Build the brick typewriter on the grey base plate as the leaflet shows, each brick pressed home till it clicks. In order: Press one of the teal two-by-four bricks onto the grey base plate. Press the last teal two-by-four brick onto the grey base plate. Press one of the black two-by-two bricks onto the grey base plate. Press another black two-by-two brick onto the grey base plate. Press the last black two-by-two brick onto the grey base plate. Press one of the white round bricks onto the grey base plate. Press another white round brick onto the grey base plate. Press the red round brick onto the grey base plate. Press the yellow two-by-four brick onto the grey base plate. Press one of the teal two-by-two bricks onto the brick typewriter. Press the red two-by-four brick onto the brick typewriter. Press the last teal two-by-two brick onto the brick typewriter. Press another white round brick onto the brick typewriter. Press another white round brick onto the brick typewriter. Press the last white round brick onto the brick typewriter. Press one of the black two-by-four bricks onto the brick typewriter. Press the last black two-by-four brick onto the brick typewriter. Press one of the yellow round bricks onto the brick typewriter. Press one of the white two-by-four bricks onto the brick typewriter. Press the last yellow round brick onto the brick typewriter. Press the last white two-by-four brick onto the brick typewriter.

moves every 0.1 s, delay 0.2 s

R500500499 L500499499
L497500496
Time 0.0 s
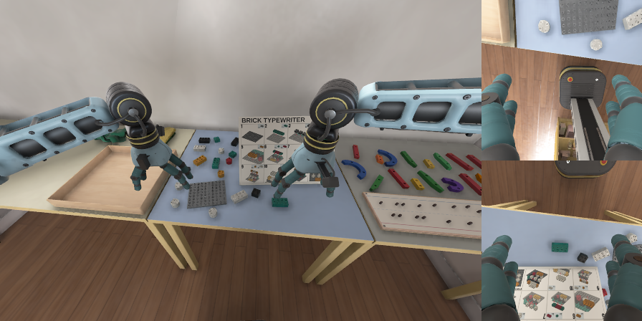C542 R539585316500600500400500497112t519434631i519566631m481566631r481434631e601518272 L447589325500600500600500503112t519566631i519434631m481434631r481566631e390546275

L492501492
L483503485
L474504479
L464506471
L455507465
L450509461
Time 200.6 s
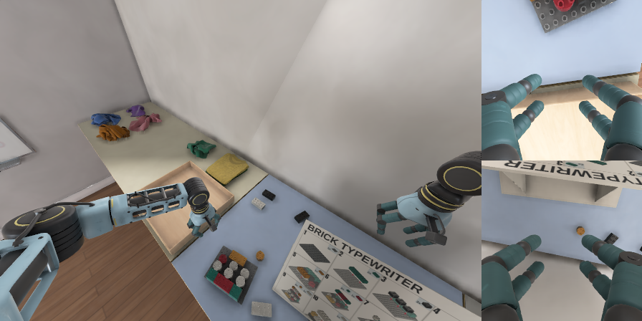C542 R602610299500600500413500548046t519469631i519531631m481531631r481469631e627555227 L465659328500600500422500437046t518531631i519469631m481469631r481530631e407581283

hold
hold
hold
B502500493
B505499482
B508499468
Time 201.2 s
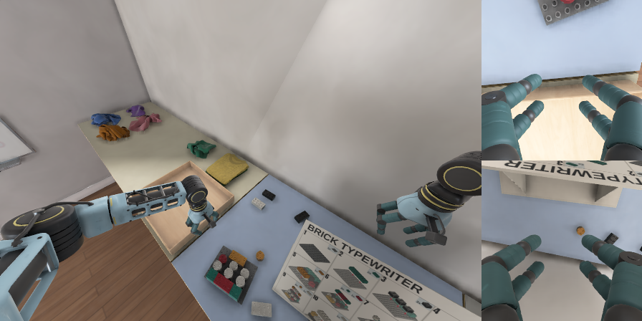C542 R603610299500600500413500548046t519469631i519531631m481531631r481469631e627555227 L464659329500600500424500435046t518531631i519469631m481469631r481530631e407581284

B511498456
B514497445
B516497436
B518497429
B519496424
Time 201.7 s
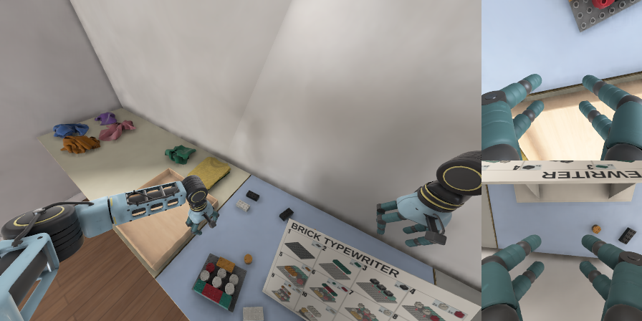C542 R603610300500600500413500548046t519469631i519531631m481531631r481469631e627555227 L464659329500600500424500435046t518531631i519469631m481469631r481530631e407581283

B520495421
B520496421
B520496423
L499499498 B519496428
B517497434
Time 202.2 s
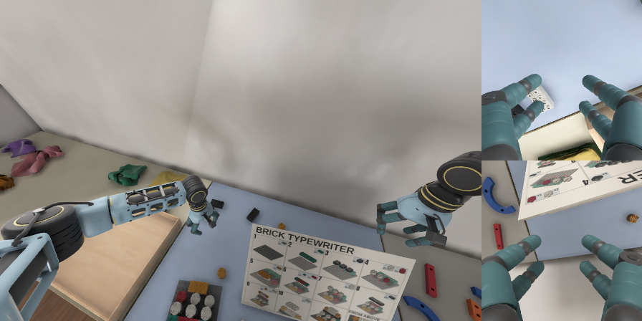C542 R602610299500600500413500548046t519469631i519531631m481531631r481469631e627555226 L464659329500600500424500435046t518531631i519469631m481469631r481530631e407581283

B514498443
B511498453
B508498466
B505499479
hold
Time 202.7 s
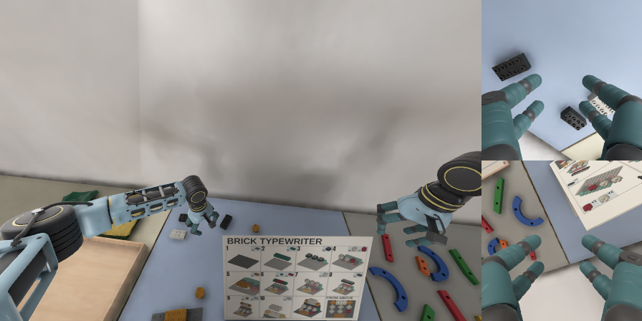C542 R602610299500600500413500548046t519469631i519531631m481531631r481469631e627555227 L464659329500600500424500435046t518531631i519469631m481469631r481530631e406581282

hold
hold
hold
hold
L499500500
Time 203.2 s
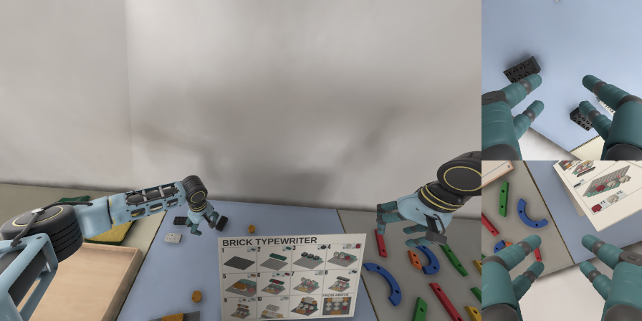C542 R603610299500600500413500548046t519469631i519531631m481531631r481469631e627555227 L464659329500600500424500435046t518531631i519469631m481469631r481530631e407581283

L494501502500497500500
L489502504500493500500
L481504508500488500500
L475505511500484500500
L469507515500480500500
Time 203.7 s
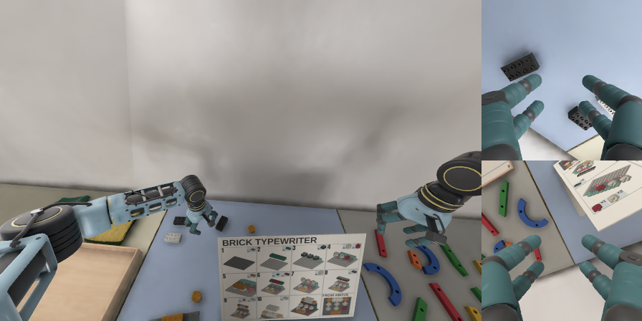C542 R602610299500600500413500548046t519469631i519531631m481531631r481469631e627555227 L461659331500600500428500431046t518531631i519469631m481469631r481530631e406581283

L465508517501478500500
L462509518501476500500
L461509518501476500500
L461509518500475500500
L462509519500476500500
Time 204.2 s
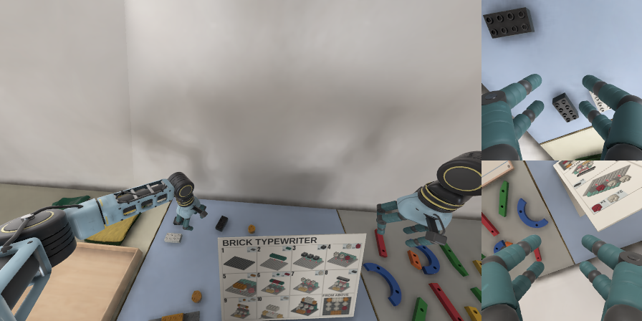C542 R603610299500600500413500548046t519469631i519531631m481531631r481469631e627555227 L446663338500600500455500411046t518531631i519469631m481469631r481530631e403582280

L464511518500476500500
L466513516501477500500
L474517511501479500500
L483520507501482500500
L492520503501486500500
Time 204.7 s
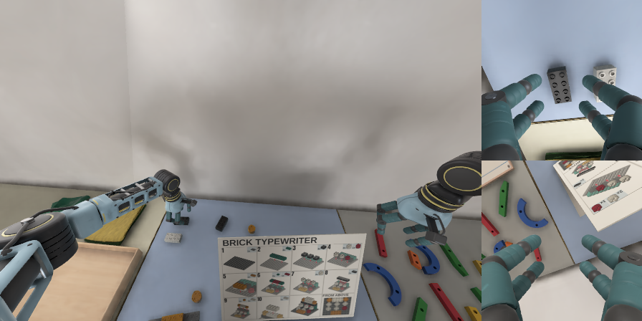C542 R603610299500600500413500548046t519469631i519531631m481531631r481469631e627555226 L434668345500600500484500401046t518531631i519469631m481469631r481530631e404584280

L497516501501490500500
L499509500
hold
hold
L499500498
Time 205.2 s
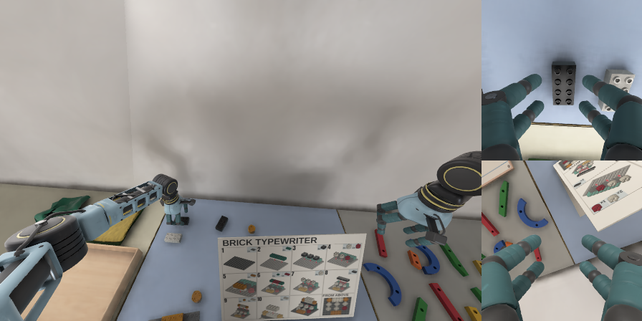C542 R603610299500600500413500548046t519469631i519531631m481531631r481469631e627555226 L432674346500600500497500400046t518531631i519469631m481469631r481530631e407587280

hold
hold
L499506498
L499512497499500501500t500496500i500504499m500504500r500497500e508502504
L499515497t500493499i500513497m500512498r500488498
